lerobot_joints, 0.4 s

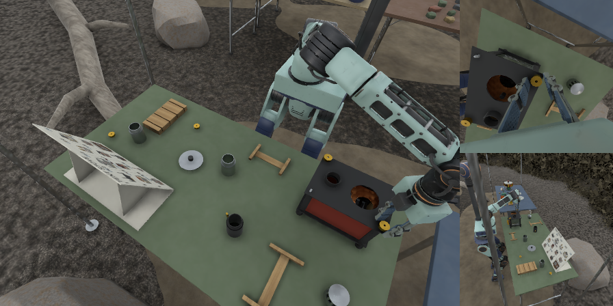R joints -13 64 63 76 -57 73 -50, 448 428 190, 0 0 -100, 79 61 0, 37. Torso joints 356. Base. Camera 905 207 866, -50 -33 -80, -54 84 0
{"j1.pos": -12.8, "j2.pos": 64.3, "j3.pos": 63.1, "j4.pos": 75.8, "j5.pos": -57.0, "j6.pos": 73.4, "j7.pos": -50.2, "grip.pos": 27, "t1.pos": 356.0, "forward.pos": 0.0, "left.pos": 0.0, "turn_left.pos": 0.0}

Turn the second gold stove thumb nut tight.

{"j1.pos": -12.6, "j2.pos": 64.4, "j3.pos": 63.2, "j4.pos": 75.7, "j5.pos": -56.7, "j6.pos": 73.5, "j7.pos": -50.5, "grip.pos": 10, "t1.pos": 356.0, "forward.pos": -0.1, "left.pos": 0.0, "turn_left.pos": 0.0}
